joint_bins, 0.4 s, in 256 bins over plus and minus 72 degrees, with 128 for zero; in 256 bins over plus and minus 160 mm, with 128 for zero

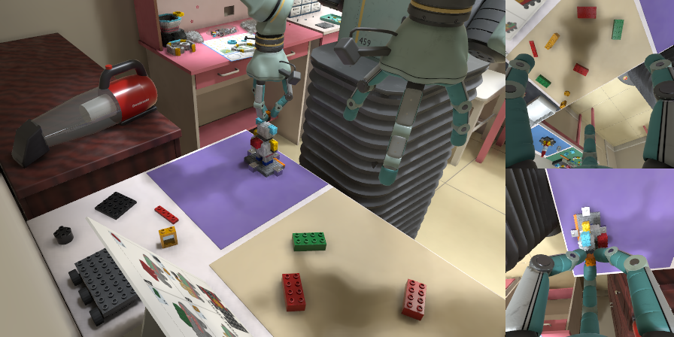R joints 110 23 -108 120 -103 84 -80, 388 -57 158, -1 2 -100, 85 -53 -2, 11, tips 0 -14 146, 13 7 146, -10 6 146. L joints 122 53 -100 96 -116 129 -93, 470 324 321, 0 0 -100, 0 -100 0, 142, tips 0 82 147, 71 -41 147, -71 -41 147. Torso joints 300. Base. Camera 860 542 577, -47 -64 -61, -82 57 2

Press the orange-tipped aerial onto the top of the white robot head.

127 128 127 128 126 127 128 0 128 128 128 128 128 128 126 128 129 128 128 128 128 128 128 128 255 128 128 128 128 128 128 128 128 128 128 128 128 128
